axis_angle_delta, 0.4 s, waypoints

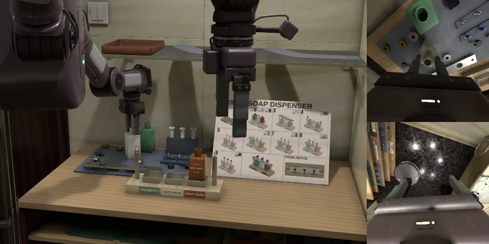R 390 -469 493, 0 0 -100, 0 -100 0, 110. L 284 709 123, 0 0 -100, 56 -83 0, 37. Base. Camera 195 -1261 721, 14 95 -28, 99 -15 1

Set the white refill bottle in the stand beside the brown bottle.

right position: 0.0 0.0 0.0; rotation: 0.38 -0.92 -0.07 0.1
left position: 0.0 -0.1 0.3; rotation: -0.90 0.43 0.12 0.4; gripper: 2.0
base: 0.0 0.0 0.0
